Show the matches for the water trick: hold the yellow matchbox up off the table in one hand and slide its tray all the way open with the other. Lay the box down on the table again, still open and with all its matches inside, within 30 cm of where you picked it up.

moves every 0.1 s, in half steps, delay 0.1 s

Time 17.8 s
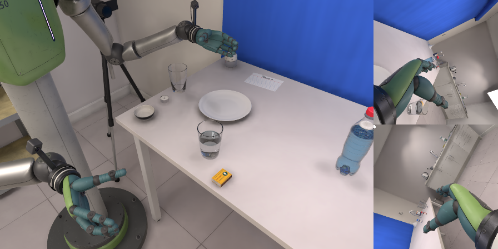C541 R461624333599487498499510401096t515488623i521606624m504606625r487607622l472604602e332632351 L524603470503483402402481500096t515512623i521394624m504394625r487393622l472396602e418638528

hold
Rm500498500
Ri498500500m500481499r500489501l500498501
Ri496500500m500456485r500458494l502476507
Ri495500500m502444462r502436467l506446496
Rm502458456r503448447l507438468
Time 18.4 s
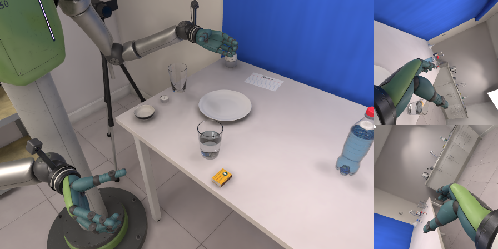C541 R461624333599487498499510401080t515488623i517606624m504562610r488564614l474578609e332632351 L524603470503483402402481500096t515512623i521394624m504394625r487393622l472396602e418638528

Ri498500500m502481468r502476456l504462454
Rl502488462
Rm500499494l500500483
Rm500500495r500501495l501500495
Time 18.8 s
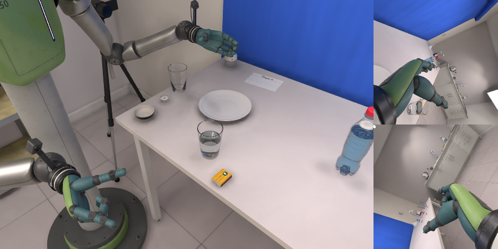C541 R461624333599487498499510401071t515488623i516605624m506543578r490540571l478539563e332632351 L524603470503483402402481500096t515512623i521394624m504394625r487393622l472396602e418638528

Rr500500498 Lm500502500
Rr500500498l500501499 Li498500500m500519499r500511501l500502501
Rr500500498 Li496500500m500544485r500542494l502524507
Li495500500m502555462r502564467l506554496
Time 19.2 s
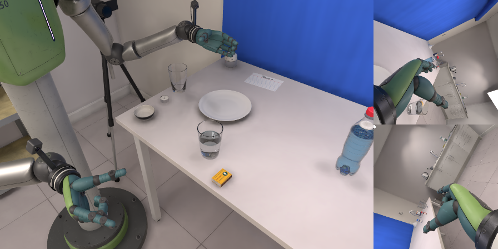C541 R461624333599487498499510401071t515488623i516605624m506543574r490540568l479539560e332632351 L524603470503483402402481500096t515512623i520394624m504405625r487400622l472397603e418638528

Lm502542456r503552448l507562468
Li498500500m502519468r502525456l504538454
Ll502512462
Lm500501494r500500495l500500484
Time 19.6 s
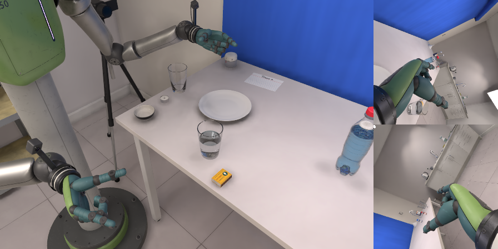C541 R461624333599487498499510401071t515488623i516605624m506543574r490540566l478539560e332632351 L524603470503483402402481500071t515512623i516395624m506457579r490461571l478461565e418638528

Li500501500m500500495r500499495l501500494
L498500490504496496500t500494501i499506501
L496502476510490490500t500489501i499511501
L494504458518486486500t500488501i500515501
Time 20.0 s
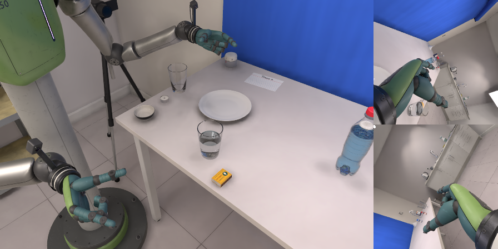C541 R461624333599487498499510401071t515488623i516605624m506543574r490540566l478539560e332632351 L524603469505485401401483498066t515509624i515399625m506457574r490460567l479461560e418638527

L493504446524482482500t500487500i500514500
L491502434528480476500t500487500i500513500
L489504422534478472500t500487500i500506500
L489504418538478470500t500494500i500506500
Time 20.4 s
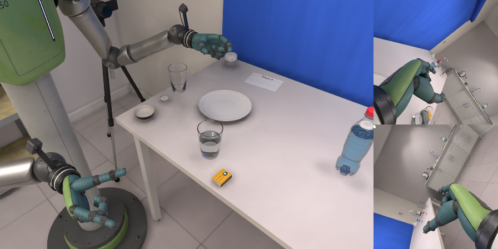C541 R461624333599487498499510401071t515488623i516605624m506543574r490540566l478539560e332632351 L522605456517502402402501483041t515493624i515417625m506457574r490460567l479461559e415640523

L489504418540480470500t500495500e491518422
L491504416542482470500t500501500i500501500e499512434
L491504416544484472500t500491499i501509499m500500499r500500498l500500499e503506444
L491506416546486474500t500499500i500501500m500500501r500500499l500500501e508502448
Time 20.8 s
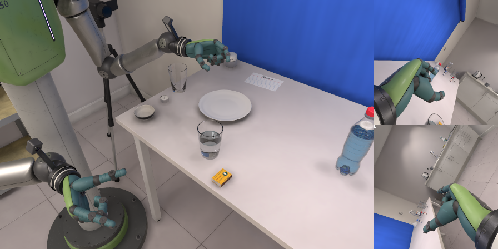C541 R461624333599487497499510401071t515488623i516605624m506543574r490540566l478539560e332632351 L521607438534525410408529473034t515488624i515420625m506457574r490460567l479461559e414644508

L491508418548488474500t500493500i500507500m501500500l500499500e512500452
L491510418548490476500t500502501i500496501m500500501l500500501e518496458
L491512418548492478500i500497500e528492464
L493514414550494480500t500503500e540488470
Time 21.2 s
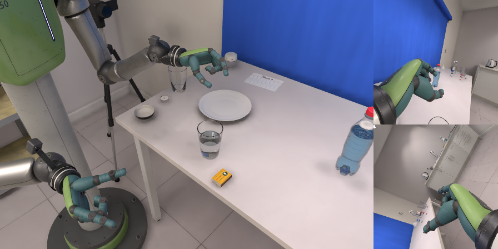C541 R461624333599487497499510401071t515488623i516605624m506543574r490540566l478539560e332632351 L519609420548547426418554481028t515483625i515424626m506457574r490460566l479461559e416644498

L493516416550494482500e552484476
L493522420550496484500e562478483
L493528422552498486500e572470483
L495536424554500489500e578464483
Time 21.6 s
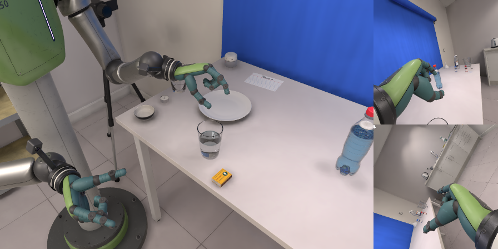C541 R461624333599487497499510401071t515488623i516605624m506543574r490540566l478539560e332632351 L518614403558564450426567502031t515485624i515421625m506457575r490460566l478461560e427640492

L499544430554502493500e576458479
L501556440552502494500e560462471
L500564450552504496500e538470460
L500570458554504501500e522476456
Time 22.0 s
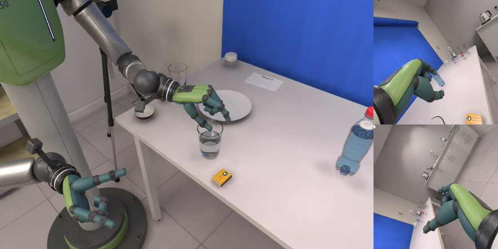C541 R461624333599487497499510401071t515488623i516605624m506543574r490540566l478539560e332632351 L518626389562575479431566530031t515485624i515421625m506457575r490460566l478461560e442632486

L502574468554504503500e516478454
L504578474552504506500e514478456
L506582480552504508500
L506582482552506510500
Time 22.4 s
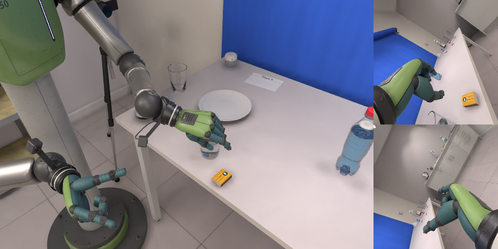C541 R461624333599487497499510401071t515488623i516605624m506543574r490540566l478539560e332632351 L519643384560580509430546555031t515485624i515421625m506457575r490460566l478461560e447627476

L504582484552506514500e519462446
L504574488548504514500e529450446
L506560490540502514500e525448446
L506548494532502512500e514452448
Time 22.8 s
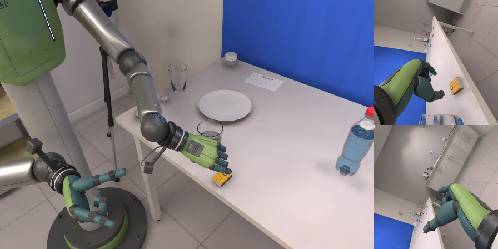C541 R461624333599487497499510401071t515488623i516605624m506543574r490540566l478539560e332632351 L520659382553576537429516569031t515485624i515421625m506457575r490460566l478461560e450618464

L504532494524502510500e508460456
L502518498514500508500e502474472
hold
L500502500
